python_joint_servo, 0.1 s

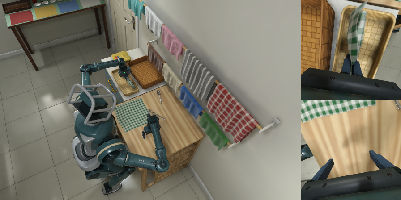R joints 76 40 -72 119 85 -103 -14, 379 -135 92, -2 0 -100, 100 0 -2, 110. L joints 80 78 -82 86 95 -78 -83, 462 476 65, 15 -14 -98, -99 1 -15, 6. Torso joints 297. Base. Camera -7 -730 1510, 31 50 -81, 88 -48 3
right.servo_j([1.322, 0.705, -1.263, 2.072, 1.488, -1.789, -0.241])
right.gripper.move(0.110)
left.servo_j([1.394, 1.363, -1.434, 1.509, 1.656, -1.367, -1.456])
left.gripper.move(0.006)
torso.move(0.297)
base.move(0.000, 0.000, 0.000)

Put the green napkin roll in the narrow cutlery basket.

left.servo_j([1.437, 1.351, -1.510, 1.518, 1.661, -1.331, -1.438])
left.gripper.move(0.007)
